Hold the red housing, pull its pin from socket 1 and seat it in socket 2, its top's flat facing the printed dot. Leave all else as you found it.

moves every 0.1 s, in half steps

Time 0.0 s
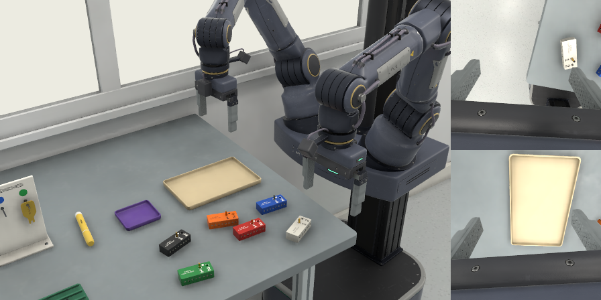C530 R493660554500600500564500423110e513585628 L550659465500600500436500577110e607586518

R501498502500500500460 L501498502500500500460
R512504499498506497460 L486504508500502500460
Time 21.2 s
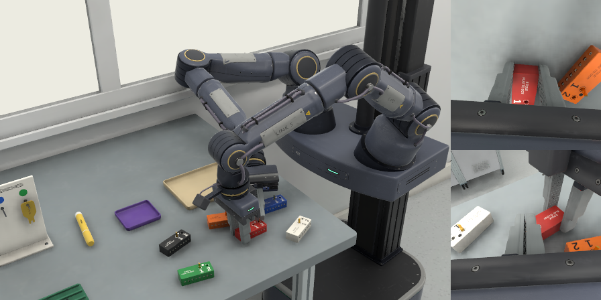C530 R517689492508537407400501492001e475645611 L506697485509599506443500582029e567611514

hold
hold
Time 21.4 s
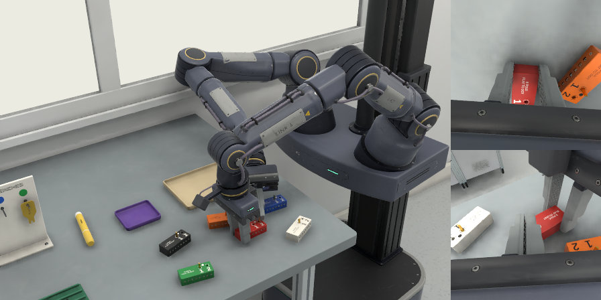C530 R516689492508538408400501492001e476644611 L506697485509599506443500582029e567611514

R501496502500500500521
hold
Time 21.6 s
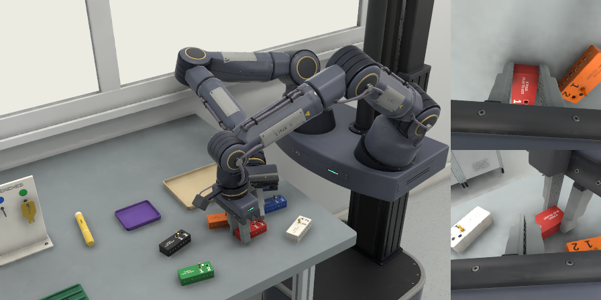C530 R517689492508538408400501492001e476644611 L506697485509599506443500582029e567611514

hold
hold
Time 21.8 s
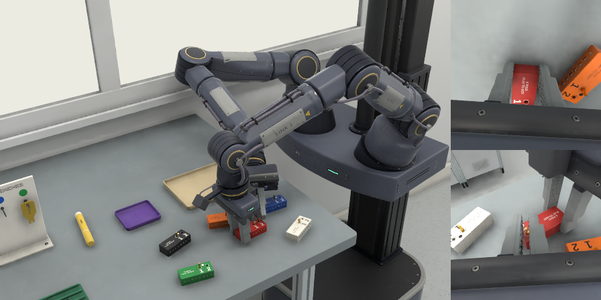C530 R517689492508538408400501492014e476643611 L506697485509599506443500582029e567611514

hold
hold
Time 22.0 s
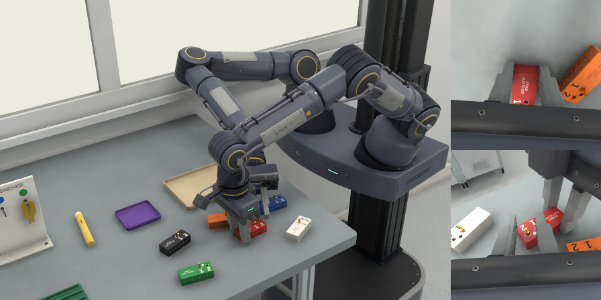C530 R517689492508538408400501492022e476643611 L506697485509599506443500582029e567611514

R501498502
R502490509
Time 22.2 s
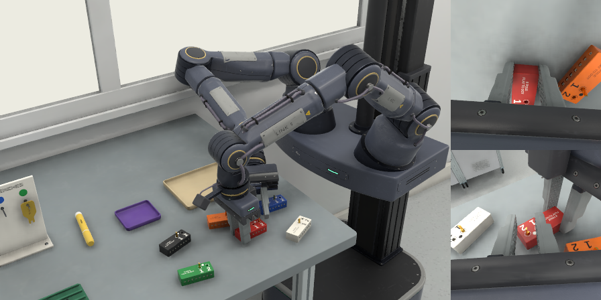C530 R517689492508538408400501492022e476643611 L506697485509599506443500582029e567611514

R501480517
R499476521
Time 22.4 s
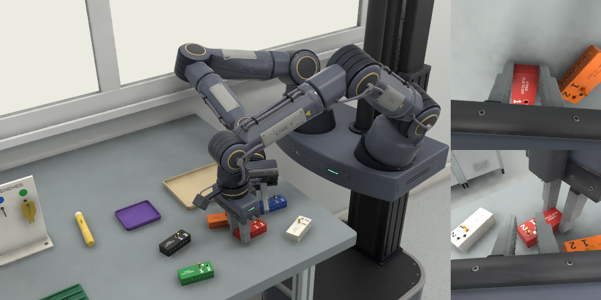C530 R516686494508538408400501492022e475641613 L506697485509599506443500582029e567611514

R500478520
R501486512
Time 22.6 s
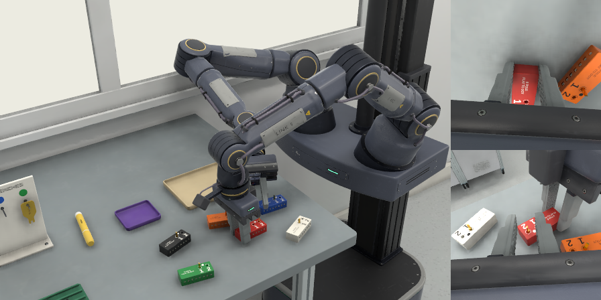C530 R516684496508538408400501492022e475639615 L506697485509599506443500582029e567611514

hold
hold
L501502502500500500515
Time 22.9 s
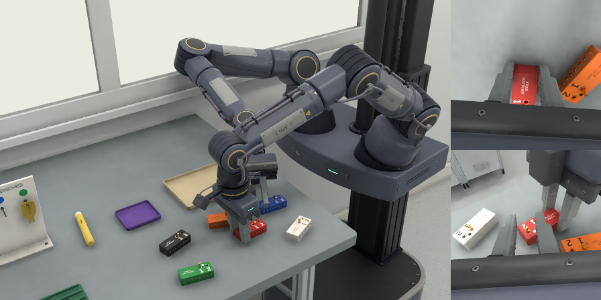C530 R516684496508538408400501492022e475638615 L506697485509599506443500582029e567611514

hold
R501498502
hold
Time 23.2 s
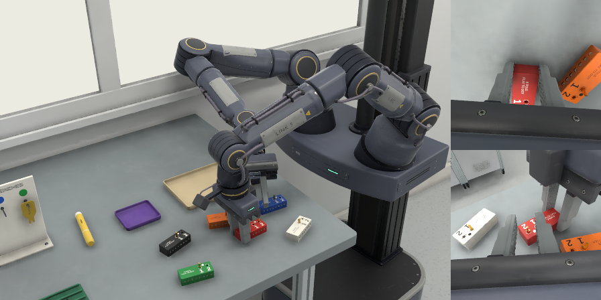C530 R516684496508538408400501492022e475638615 L506697485509599506443500582031e567611514

hold
hold
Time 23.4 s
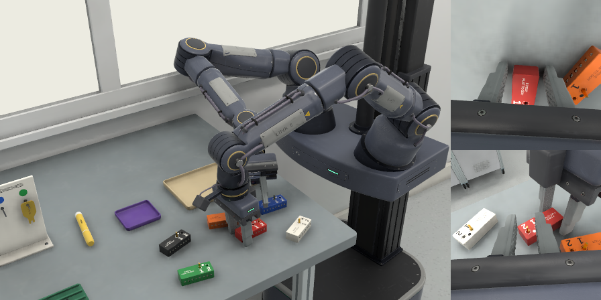C530 R516684496508538408400501492022e475638615 L506698485509599506443500582044e567611514

R504496502 L500494500
R511488501 L499474498
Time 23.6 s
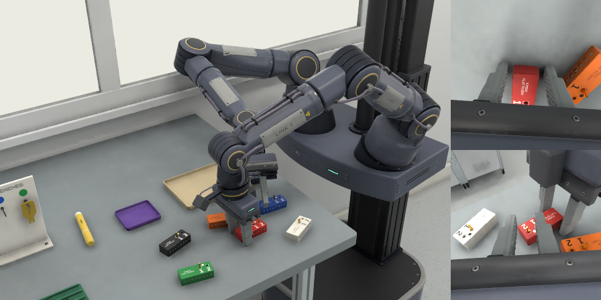C530 R516684496508538408400501492022e475638615 L506698485509599506443500582044e567611514

R522476503 L497450500
R534462504 L496428498
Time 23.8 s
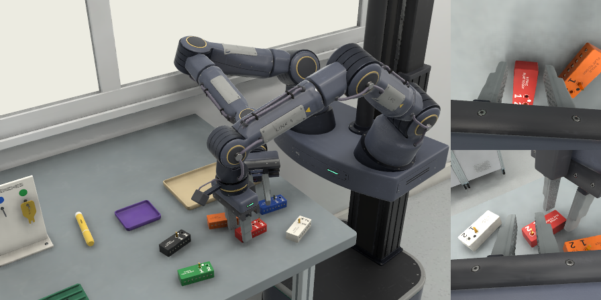C530 R518681496508538408400501492022e476636615 L505693485509599506443500582044e567610514

R538458506 L493418498
R532464505 L495430497
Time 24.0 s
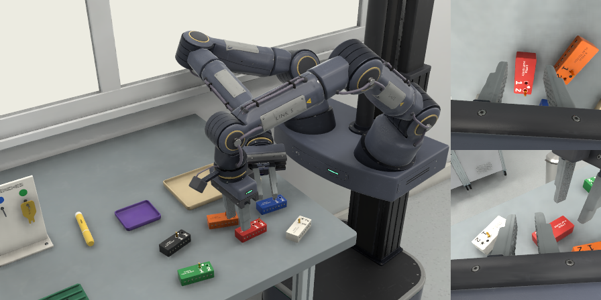C530 R522677496508538408400501492022e478632614 L504684484509599506443500582044e568608515

R522476503 L499454498
R511488501 L500478500
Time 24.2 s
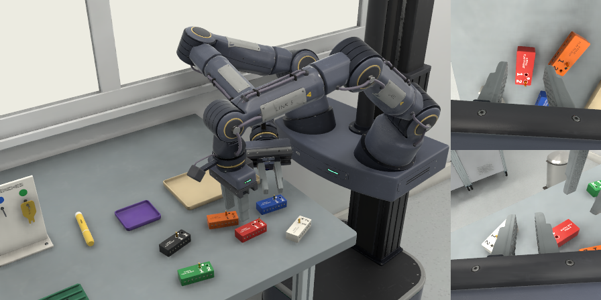C530 R525674497508538408400501492022e479629613 L504679484509599506443500582044e568608516

hold
hold
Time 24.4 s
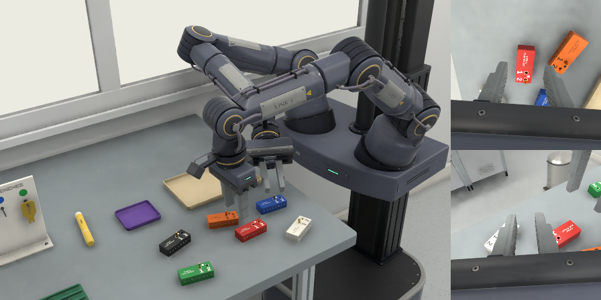C530 R525674497508538408400501492022e479629613 L504678484509599506443500582044e568608516

hold
hold
